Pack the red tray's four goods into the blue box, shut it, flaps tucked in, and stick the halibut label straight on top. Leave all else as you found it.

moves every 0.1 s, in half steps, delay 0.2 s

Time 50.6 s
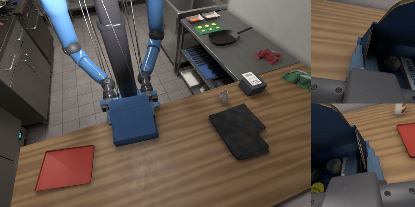C553 R443669348521522405402500479018e375631456 L492669359520521404402499479006e500633489

R480462541515506503503
R466452523521514504500
R458446504525522503482
R466442493529520504500
R479440488534514505500
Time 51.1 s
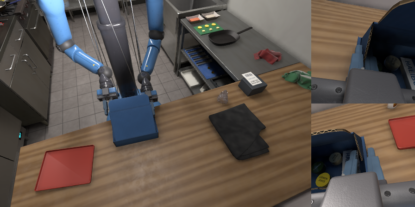C553 R438660358515536408401500484021e366627459 L492669359520521404402499479006e499633489

R499442484536504505500
R517448482535496503500
R534454485535492503500
R547464493536490505500
R570480504536488505500
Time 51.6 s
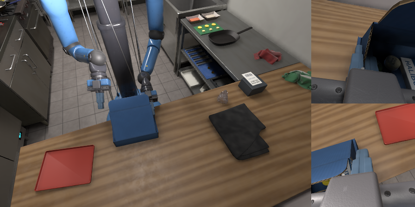C553 R434644355506563422400500492000e378631455 L492669359520521404402499479006e499633489

R589496517534488505500
R592508522527490505500
R583514526521492504500
R564518532511494502500
R544524536500496500500
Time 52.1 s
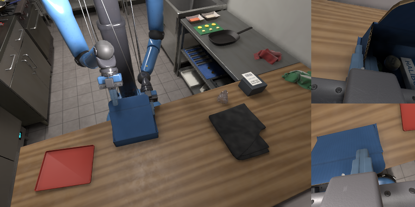C553 R454640357510584446402499482000e399634434 L492669359520521404402499479006e500633489

R519532535491500496500
R500538533485500495500
R493548526485500495500
R493554516485500497500
R495550503487500498500
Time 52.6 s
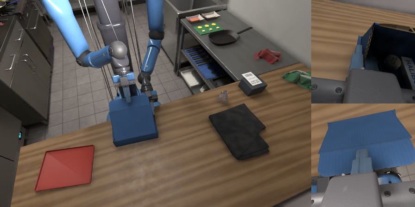C553 R465647366512582444402500479000e397634436 L492669359520521404402499480006e500633489

R498540498491498498500
R498518498
R496496501
R496482503
R498480500
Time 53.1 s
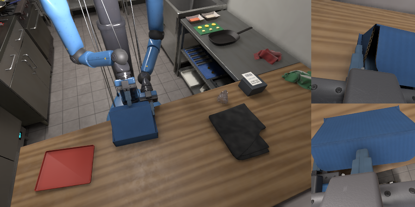C553 R464656367514575436402500479000e388634441 L492669359519522404402500480006e499633489

hold
R498496498
hold
hold
hold
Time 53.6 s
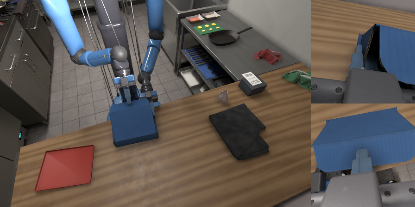C553 R464652368514576436402500478000e389634441 L492669359520523405402499479006e499633489

hold
hold
L500496500
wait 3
R500504498 L500502500
R500506498 L500506500500500500512
hold
hold
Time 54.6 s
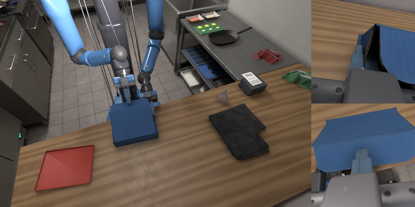C553 R464652368514576436402500478000e389634441 L492669359520523405402499479006e499633489

hold
L500500502
L498500519506502501500
L496496540513504504500
L493492555519506504500
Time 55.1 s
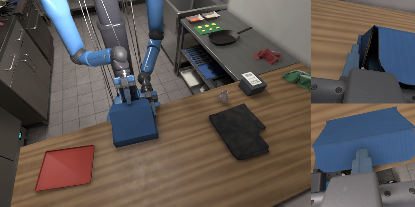C553 R464653368514576436402500479000e389634441 L492670359520523405402500480018e499633489

R500500500 L494492562523508504500
L503492556525508503500
L515492544529506504500
L528494529534506505500
L540494516536504505500
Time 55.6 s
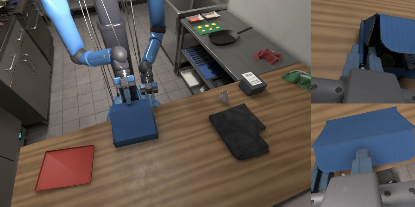C553 R464653368514576436402500479000e389634441 L491668373514541410401500485018e503630502

L544492507536504505500
L543492502536506505540
L541490482533512510540
L536486458527516515540
L531484433522520518540
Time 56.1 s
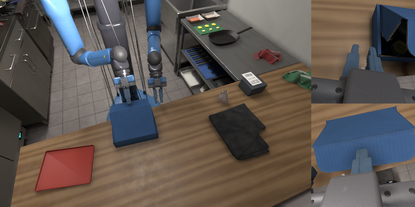C553 R464653368514576436402500479000e389634441 L502666377507568427401499489018e495631500

L525484413516524521540
L520482408511526524535
L515482411511526524500
L497486425511524524500
L478492439511524524500
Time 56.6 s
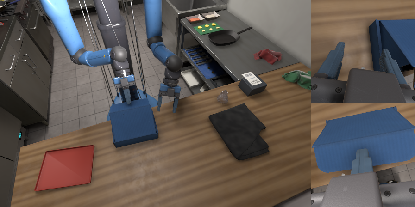C553 R464653368514576436402500479000e389634441 L510662359480579442402482508074e498634467

L456500454511524524500
L440504463511526524500
L429508471511526524500
L425508474511524524500
L424508477511524522500
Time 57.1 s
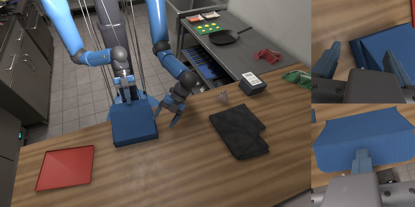C553 R464653368514576436402500479000e389634441 L502660343450576460414458528080e506628441

L426508478511524522500
L438514484508520519500
L449520488505514513500
L462524493504508507500
L473526497
